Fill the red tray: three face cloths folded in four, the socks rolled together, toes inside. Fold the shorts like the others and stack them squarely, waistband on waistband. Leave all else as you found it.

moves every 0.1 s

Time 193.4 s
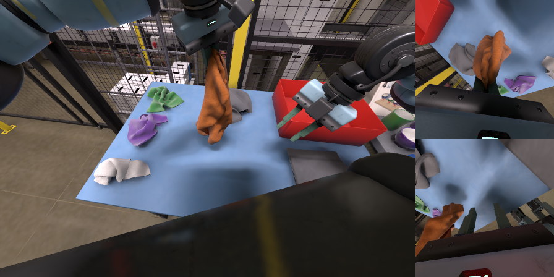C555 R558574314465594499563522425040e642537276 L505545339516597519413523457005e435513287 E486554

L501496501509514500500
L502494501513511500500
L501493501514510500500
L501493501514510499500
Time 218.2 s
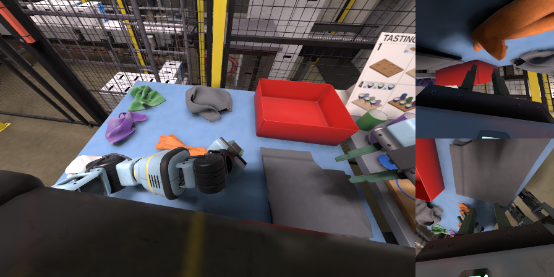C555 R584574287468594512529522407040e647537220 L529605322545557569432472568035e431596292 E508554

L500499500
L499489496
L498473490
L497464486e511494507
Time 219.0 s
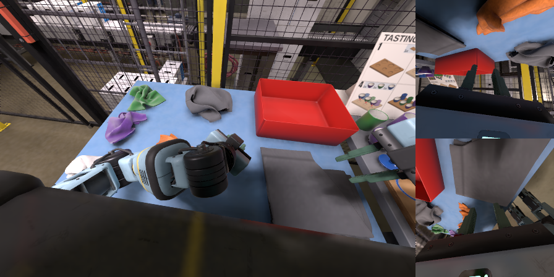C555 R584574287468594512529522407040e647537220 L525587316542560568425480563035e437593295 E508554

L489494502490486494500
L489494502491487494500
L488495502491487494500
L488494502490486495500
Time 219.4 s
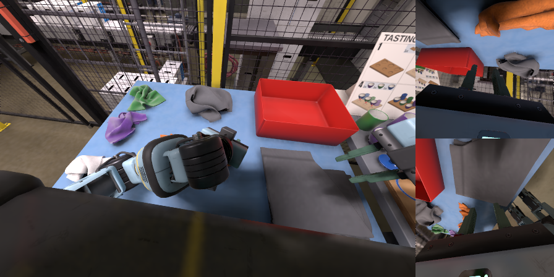C555 R584574287468594512529522407040e647537220 L520585317533567567413495548035e441595293 E508554

L489494502490486495500e508497502
L490495502491487494500e493474522
L490494502491487494500e482457535
L487494502490487495500e483458530
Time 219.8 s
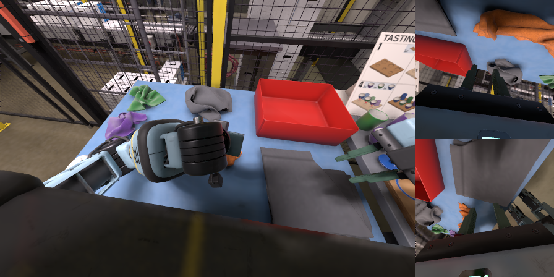C555 R584574287468594512529522407040e647537220 L515582318527573563405509529035e440585301 E508554

L487494502489487495500e487466520
L488495502490486494500e489473514
L489495502490486494500e490478511
L489495502490487494500e491482508
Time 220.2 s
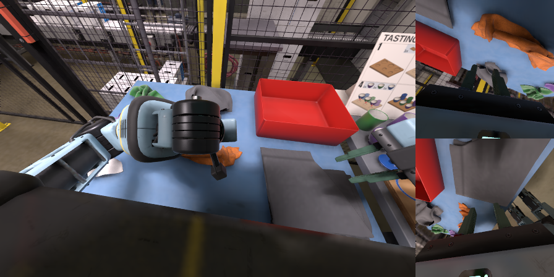C555 R584574287468594512529522407040e647537220 L510580318521580556402521507035e434573308 E508554

L489494502490487494500e491485506
L489494501490487494500e491487504
L489493502490487495500e491488504
L488494502490487495500e490489503
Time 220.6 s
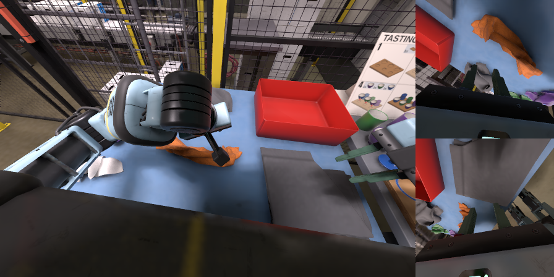C555 R584574287468594512529522407040e647537220 L505577319518586548406529483035e430567310 E508554

L488494502490487494500e488490502
L489495502490487494500e487489502
L489494502491487494500e486487502
L489494502491487494500e485487501
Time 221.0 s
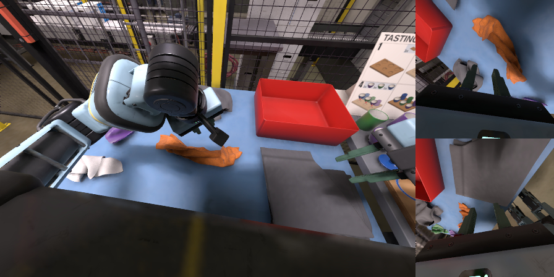C555 R584574287468594512529522407040e647537220 L500574320518590539415534461035e424562311 E508554

L489494502490487495500e485487501
L489494502490487495500e484487500
L488494502490487494500e482487498
L485495501492486495500e480486498
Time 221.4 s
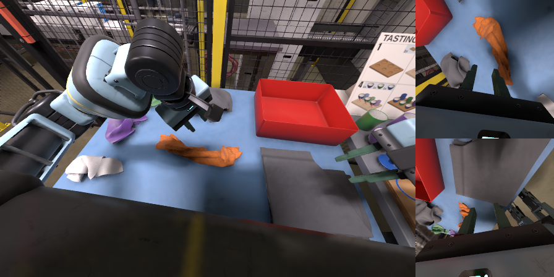C555 R584574287468594512529522407040e647537220 L494572321518594529428533439035e417556311 E508554

L480498501494484498500e479485497
L478499501496484499500e479484495
L478499501496484499500e478483494
L477500500495483500500e479484494
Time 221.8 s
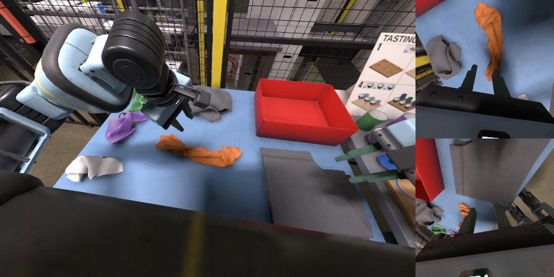C555 R584575287468594512529522407040e647537220 L485572321513595527446530421035e408549309 E508554

L477499500496483500500e479484493
L478499501496483499500e479484492
L478499501495484499500e480484491
L477499501495484500500e480484490
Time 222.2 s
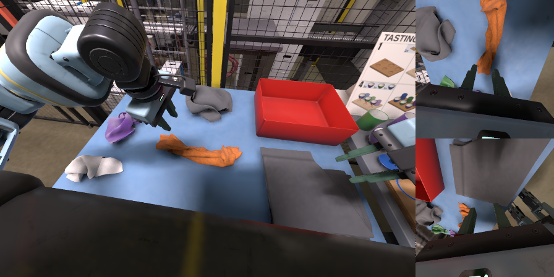C555 R584574287468594512529522407040e647537220 L475571321508597523469525408035e398542306 E508554

L477499501496483500497e481484489
L477499501496483499500e481490488
L478499500496484499500e484496489
L477499501496483499500
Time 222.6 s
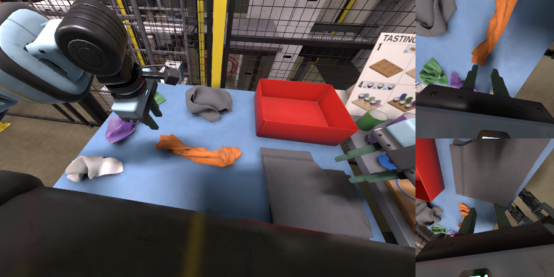C555 R584575287468594512529522407040e647537220 L465571321504598519494519402032e390538301 E508554

L477499501495483500500
L477499501495483500500
L478499501496484499500
L478499501496484499500
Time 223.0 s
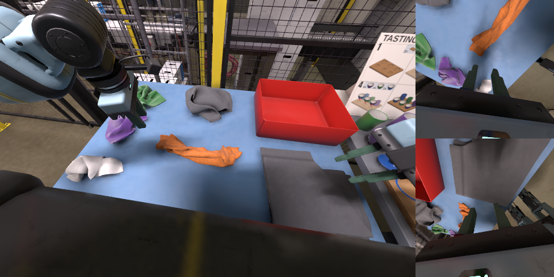C555 R584575287468594512529522407040e647537220 L454570322501599513520513403032e384538296 E508554

L477499500496483500500
L477499501496483500500
L477499501496484499500
L477499501496484499500
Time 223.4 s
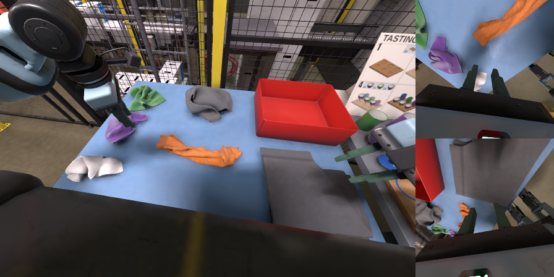C555 R584575287468594512529522407040e647537220 L444570322500600507544506410032e378538290 E508554

L478499501496483499500
L478499501495483499500
L478499501495484500500
L484500500497489500500
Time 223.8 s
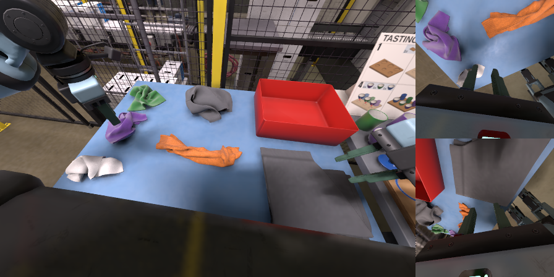C555 R584575287468594512529522407040e647537220 L435569322500600500565500424032e373538284 E508554

L494500500499495500500
L499500500
hold
hold
B500503500
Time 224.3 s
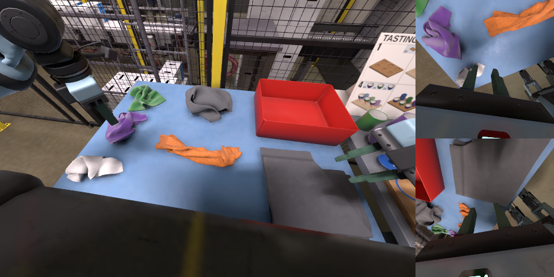C555 R584575287468594512529522407040e647537220 L434569322500600500566500425032e372538283 E508554

B500509500
B500517500
B500524499
B500528499
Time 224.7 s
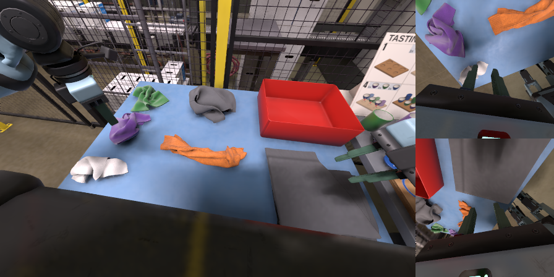C555 R584575287468594512529522407040e646537220 L434569322500600500566500425032e372538283 E508554

B500530499
B499531499
B499528499
B500524499
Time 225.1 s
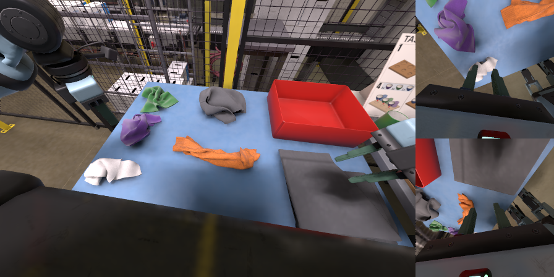C555 R584575287468594512529522407040e647537220 L434570322500600500566500425032e373538283 E508554

B500517500
B500509500
hold
hold
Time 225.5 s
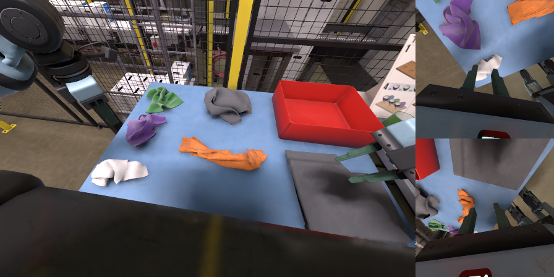C555 R584575287468594512529522407040e647537220 L434570322500600500566500425032e373538283 E508554

hold
hold
hold
hold
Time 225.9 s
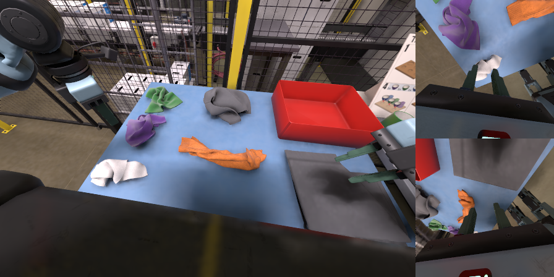C555 R584575287468594512529522407040e647537220 L434570322500600500566500425032e372538283 E508554

hold
R485504507501495499500
R469509514501490497500
R463511516501488497500
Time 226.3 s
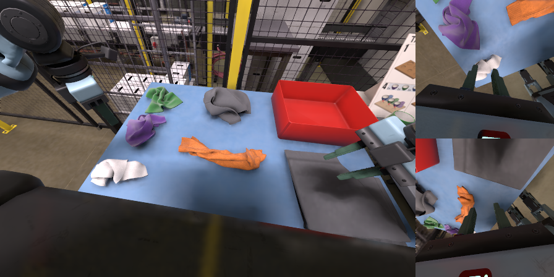C555 R577577290469595511537522410040e646539229 L434569322500600500566500425032e372538284 E508554

R464510516502489497497
R464510516502489497500
R464510516502488497500e482505546
R464510516502488497500e479503544
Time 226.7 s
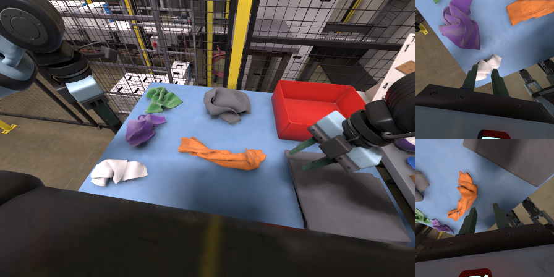C555 R561581297472596507553522418037e639542250 L434569322500600500566500425032e372538283 E508554

R464509516502489497500
R464510516501489497500
R464510515501488497497
R464510516502488497500
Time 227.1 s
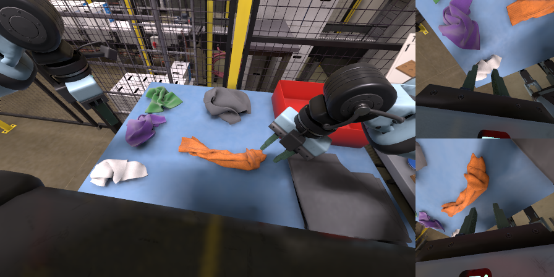C555 R545585304476597504568520430034e627544268 L434569322500600500566500425032e372538283 E508554

R464510516502489497500
R464510516502489497500
R465510516502488497500e466500527
R464509516502488498500
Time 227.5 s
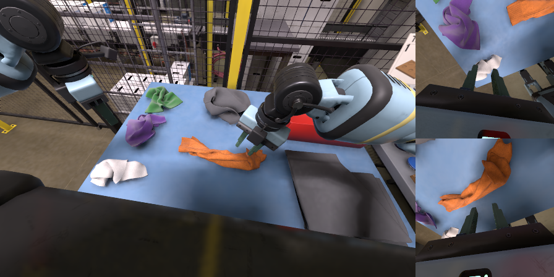C555 R529590311480598503581518443034e612546282 L434569322500600500566500425032e372538283 E508554

R464509516502489498497
R464511515502489497500
R464510516502488497500
R464510516502488497500
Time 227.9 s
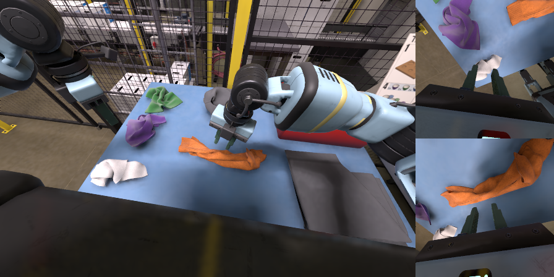C555 R513594318484599502590515459031e594547291 L434569322500600500566500425032e372538283 E508554

R465510515502489497500
R467512514501491497500
R469514513500494496500
R470516512500495496500
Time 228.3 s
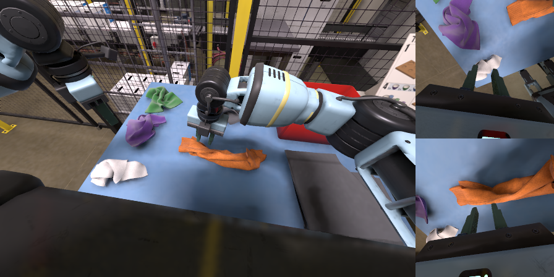C555 R498600324489599501596510472031e576548296 L434569322500600500566500425032e372538283 E508554

R470515512501494496497
R470515512501494496497
R470515512500495496500
R470516512500495496500
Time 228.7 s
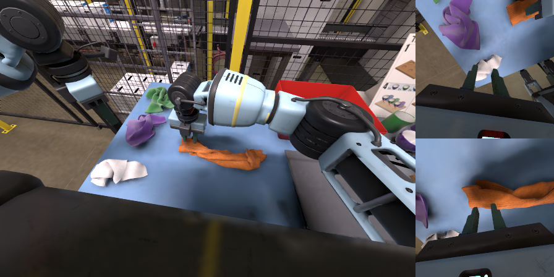C555 R485607330496600500598504481028e557549297 L434569322500600500566500425032e372538283 E508554

R472516512501495496500
R483517507501497498500
R495518502
R501518501500500500500
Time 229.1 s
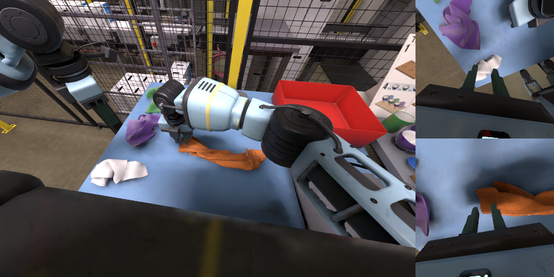C555 R477614333500600500599500486028e544552294 L434569322500600500566500425032e373538283 E508554

R501517501
R500514500
R500509500
R500507500
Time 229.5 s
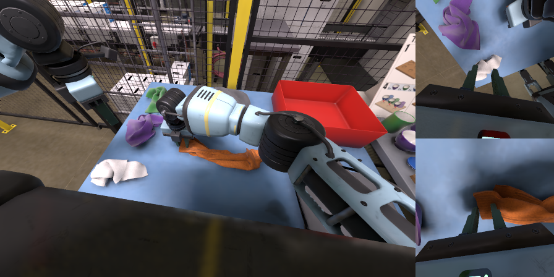C555 R478620333500600500599500486028e543555293 L434569322500600500566500425032e372538283 E508554

R500506500
R500504500
hold
R500503500500500500492
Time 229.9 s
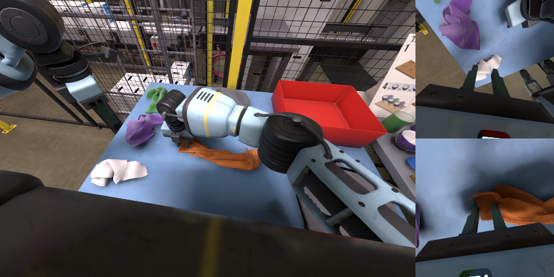C555 R477621333500600500599500486028e542555293 L434569322500600500566500425032e372538283 E508554

hold
hold
hold
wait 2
R499503500500500501495
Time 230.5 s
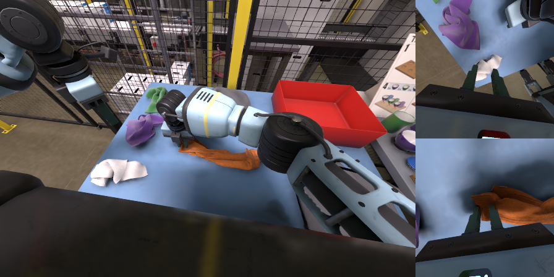C555 R477621333500600500599500486020e542555293 L434569322500600500566500425032e372538283 E508554

hold
R500503500
hold
R500503500500500500494
